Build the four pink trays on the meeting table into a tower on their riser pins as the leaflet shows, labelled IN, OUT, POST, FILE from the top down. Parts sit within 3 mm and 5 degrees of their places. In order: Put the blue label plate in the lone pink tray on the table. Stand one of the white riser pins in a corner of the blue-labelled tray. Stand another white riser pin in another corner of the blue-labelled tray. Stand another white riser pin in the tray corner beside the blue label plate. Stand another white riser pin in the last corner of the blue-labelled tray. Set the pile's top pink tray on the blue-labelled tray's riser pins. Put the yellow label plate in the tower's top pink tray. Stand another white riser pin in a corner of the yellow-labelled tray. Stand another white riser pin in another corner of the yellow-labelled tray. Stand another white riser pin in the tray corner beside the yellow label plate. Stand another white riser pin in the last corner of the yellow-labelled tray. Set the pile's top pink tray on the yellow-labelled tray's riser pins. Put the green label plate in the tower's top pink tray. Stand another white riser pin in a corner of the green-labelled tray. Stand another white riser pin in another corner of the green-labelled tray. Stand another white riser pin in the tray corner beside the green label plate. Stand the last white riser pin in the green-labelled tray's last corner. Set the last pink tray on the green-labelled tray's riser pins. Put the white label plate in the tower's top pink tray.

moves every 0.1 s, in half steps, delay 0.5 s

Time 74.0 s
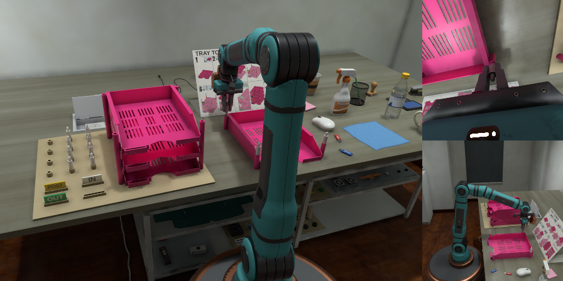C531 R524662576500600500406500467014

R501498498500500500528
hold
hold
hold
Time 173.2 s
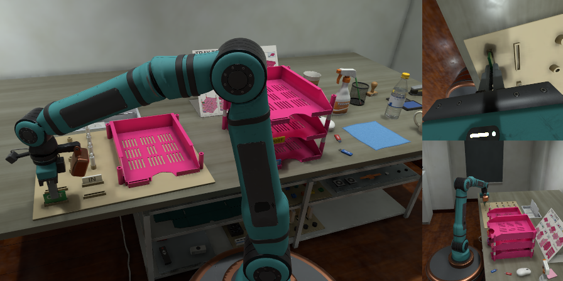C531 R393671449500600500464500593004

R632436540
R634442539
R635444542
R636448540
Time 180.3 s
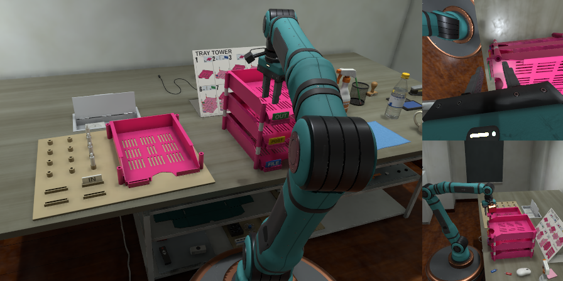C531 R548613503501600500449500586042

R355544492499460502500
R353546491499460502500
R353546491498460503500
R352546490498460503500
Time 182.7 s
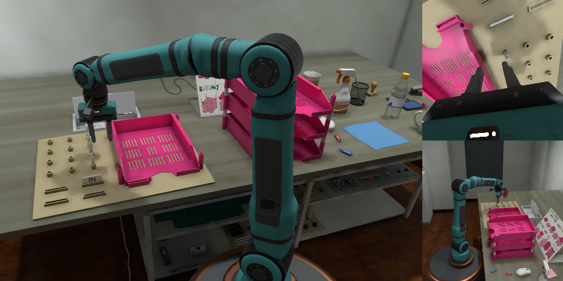C531 R413655495501600500404501472042

hold
hold
hold
hold
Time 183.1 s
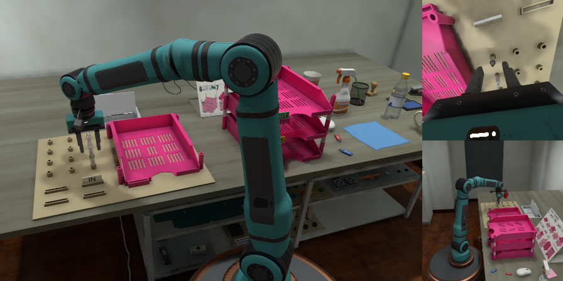C531 R407662494501600500406501465042

hold
R503496499
hold
hold
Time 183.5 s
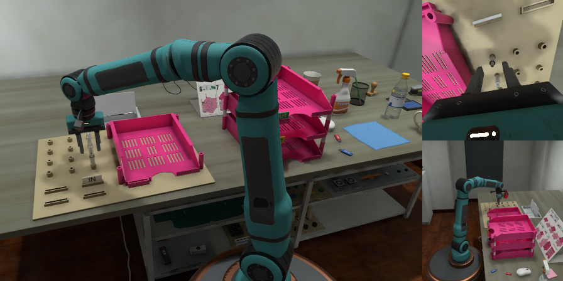C531 R407662495500600500406500465042

R503512499
R503530499
R503552499
R503560499
R503556499
R504544498
R503524499
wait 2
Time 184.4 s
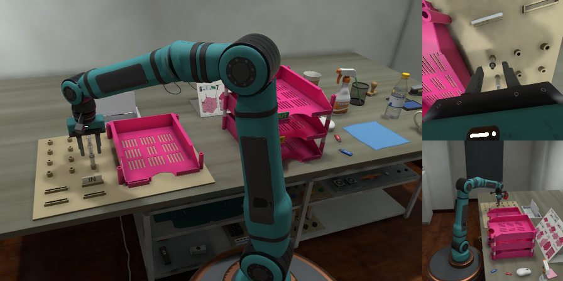C531 R407667495500600500406500465042

R501498498500500500460
R501498498500500500460
R501498498500500500461
hold
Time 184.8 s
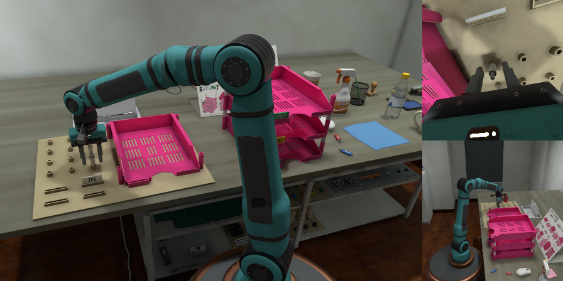C531 R407675495500600500406500465042

hold
hold
R503478499
R507456500
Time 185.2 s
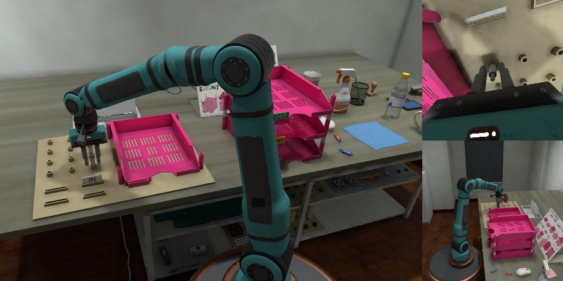C531 R407675494500600500406500465014

R528426504
R554408509
R584402514
R606406516
R622418517
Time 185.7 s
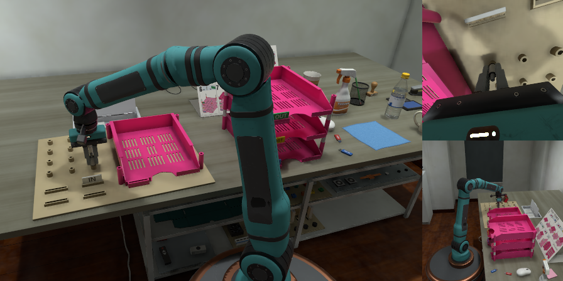C531 R407673495500600500406500465014

R630426520
R635434520
R636438521
R639442521
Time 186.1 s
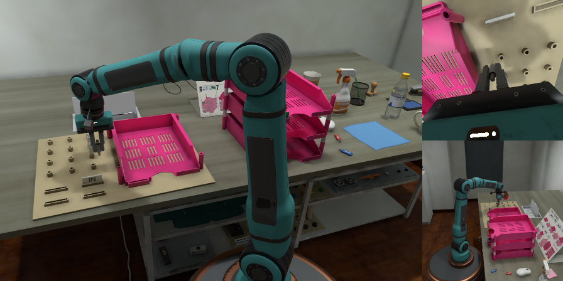C531 R418659496500600500406500465014

R641442522
R641444522
R642444520
R641446522
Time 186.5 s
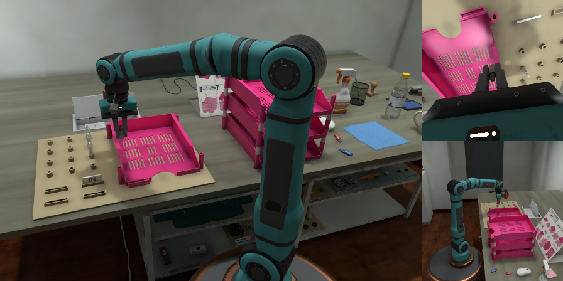C531 R438648500500600500406500465014

R642446520
R641446522
R641446522
R641446522
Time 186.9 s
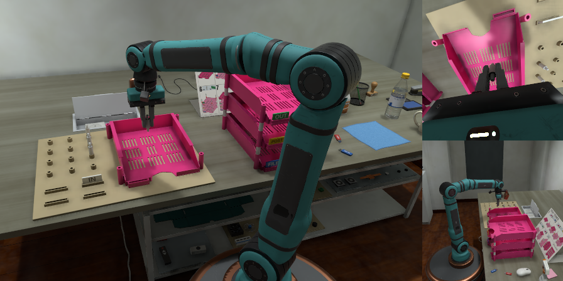C531 R460639504500600500406499465014

R641446522
R641444522
R641444522
R641444522
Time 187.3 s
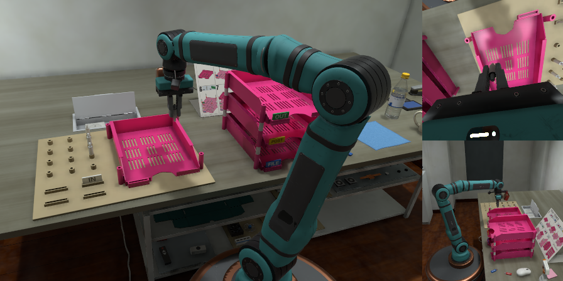C531 R482631507499600499406499465014

R641446522
R641446522
R641448522
R642448523
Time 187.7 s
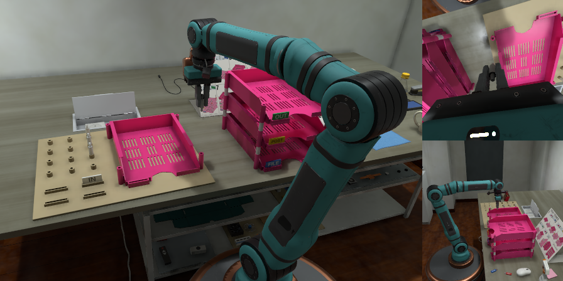C531 R504622511499600500406499465014

R643452521
R645454522
R645458522
R647462523
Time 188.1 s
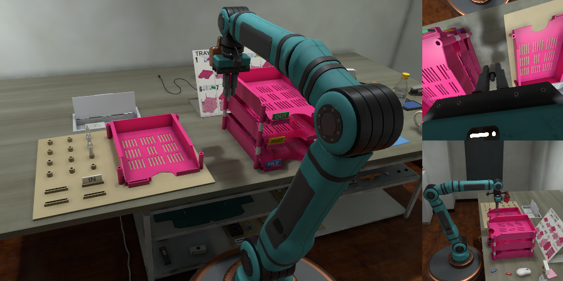C531 R526614515499600500406499465014

R648466524
R650472523
R650476523
R651484524
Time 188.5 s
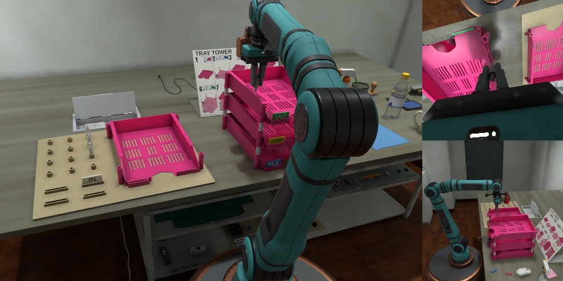C531 R549606519499600500406499465014

R651490524
R652500522
R651508521
R645522522
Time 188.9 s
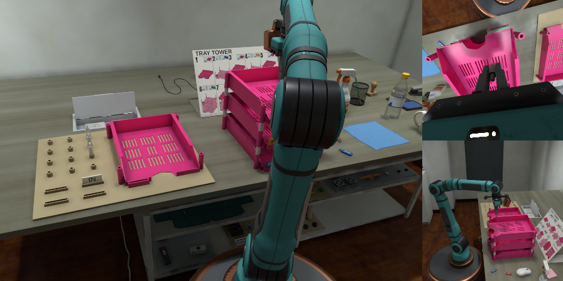C531 R572601523499600500406499465014

R635534520
R602546516
R564548508
R531536503
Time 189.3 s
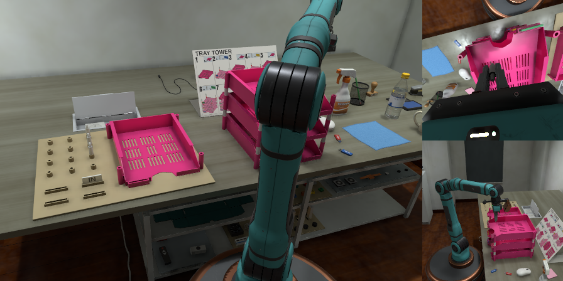C531 R595601527499600500406499465014

hold
hold
hold
hold
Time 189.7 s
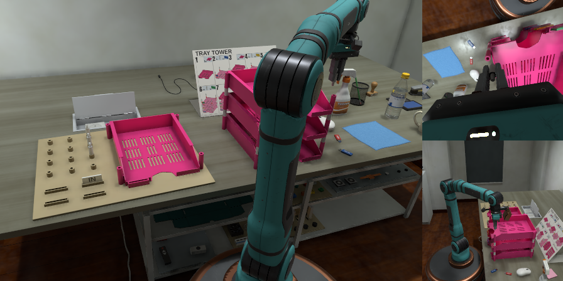C531 R613607530500600500406500465014

hold
hold
hold
R496498495
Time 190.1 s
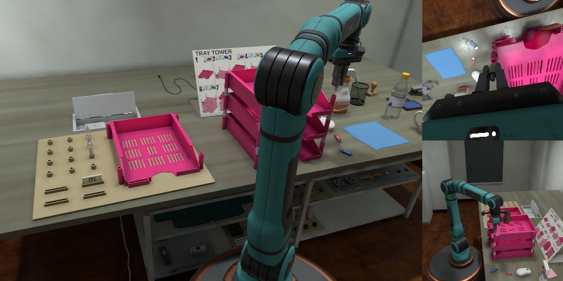C531 R614610530500600500406500465014

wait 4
R499508497
R499520497
R499530497
R499532497
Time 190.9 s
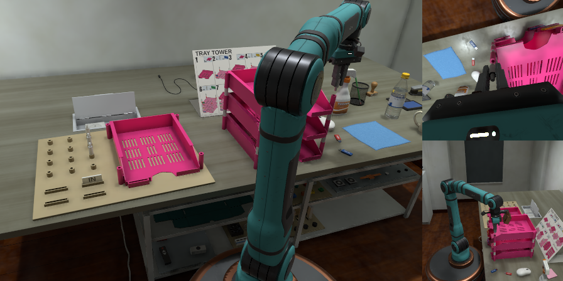C531 R614610530500600500406500465014

R499532497
R499528497
R499518497
hold
R499502497
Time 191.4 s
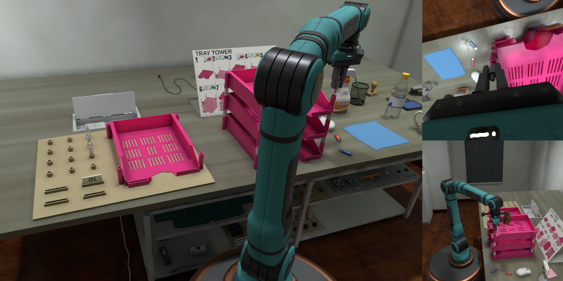C531 R614613530500600500406500465014

hold
hold
hold
hold
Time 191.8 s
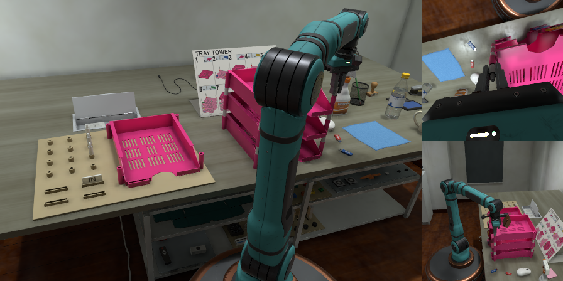C531 R614618530500600499406500465014

hold
hold
R499500497500500500528
hold
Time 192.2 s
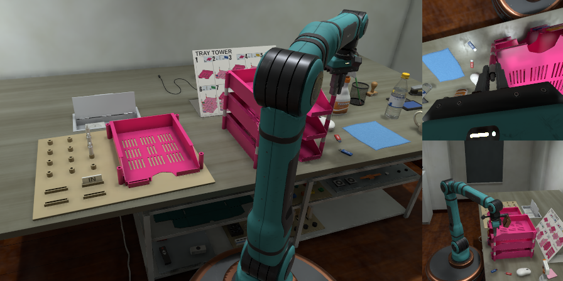C531 R614618530500600500406500465014

hold
hold
R499492497
R499474497
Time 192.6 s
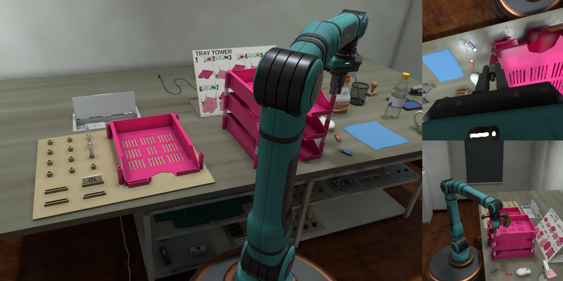C531 R614618530500600500406500465014

R497452498
R481422497
R458406495
R422416492
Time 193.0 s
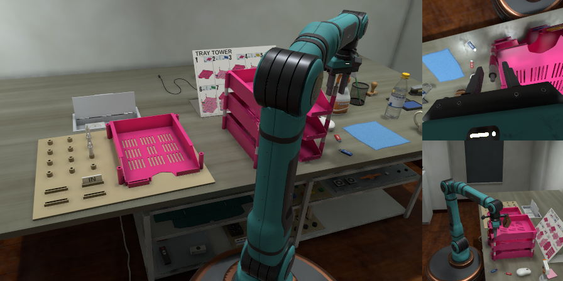C531 R614618530500600500406500465042

R389442488
R364474486
R353496484
R351510485
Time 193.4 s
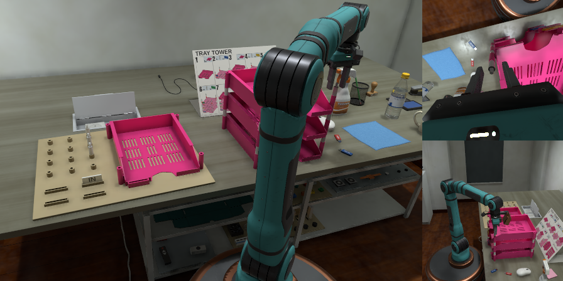C531 R612608530500600500406500465042

R351518485
R351522485
R351526485
R351528485
